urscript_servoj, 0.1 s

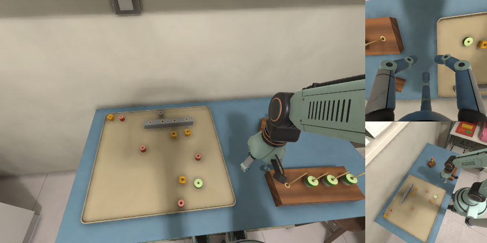R joints 11 -12 139 1 43 -65, 245 -53 968, -1 -1 -100, 60 80 -2, 41, tips 0 -28 147, 25 14 147, -24 14 147. Torso joints 228. Base. Camera 50 201 1469, 61 -7 -79, -11 -99 0
servoj([0.1914, -0.2046, 2.4323, 0.0235, 0.7544, -1.1348])
rq_move(182)
set_thumb([0.000, -0.028, 0.147])
set_index([0.025, 0.014, 0.147])
set_middle([-0.024, 0.014, 0.147])
set_torso([0.228])
set_base([0.000, 0.000, 0.0000])

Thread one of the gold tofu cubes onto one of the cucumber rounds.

servoj([0.0097, -0.1640, 2.4538, 0.0057, 0.6814, -0.9254])
set_middle([-0.025, 0.014, 0.147])
set_base([0.000, 0.000, 0.0001])
